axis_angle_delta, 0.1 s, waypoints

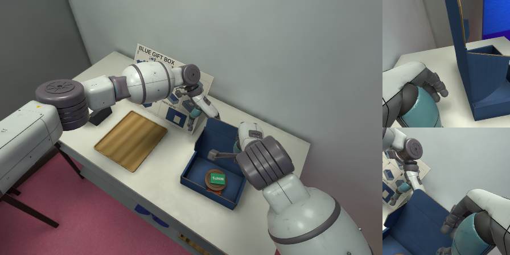R 653 -70 309, 13 4 -99, 95 27 13, 27, tips 21 34 153, 30 81 154, 6 82 154. L 789 123 108, -32 -5 -95, -27 96 4, 80, tips 21 -8 153, 30 -108 155, 6 -108 155. Camera 264 -98 883, 53 28 -80, 54 -84 7

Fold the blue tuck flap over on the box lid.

right position: 4.0 6.7 1.4; rotation: 0.02 -0.18 -0.98 9.3; gripper: 2.8; thumb: 0.0 -0.1 0.0; index: 0.0 0.0 0.0; middle: 0.0 0.0 0.0
left position: -0.9 -5.8 -2.2; rotation: -0.21 0.17 -0.96 3.9; gripper: 8.0; thumb: 0.0 0.0 0.0; index: 0.0 0.0 0.0; middle: 0.0 0.0 0.0
